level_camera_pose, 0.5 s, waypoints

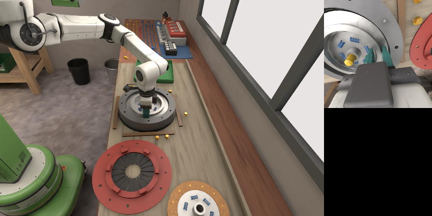R -38 610 617, 0 100 0, 1 0 -100, 26. Base. Camera 696, 4 68 73, 100 -6 0
R490652404500600500501500400026 B500500500

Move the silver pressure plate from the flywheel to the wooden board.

R490653404500600500501500400000
